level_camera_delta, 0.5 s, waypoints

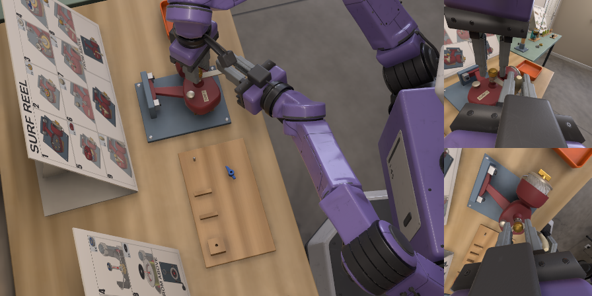R -79 1201 729, 0 100 0, 54 0 84, 26. L -20 1199 744, -69 17 70, 71 0 70, 16. Base. Camera 1321, -2 91 42, 100 3 0

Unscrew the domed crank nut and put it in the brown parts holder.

R500499500500605500500 L500500500500500500484 B500500500
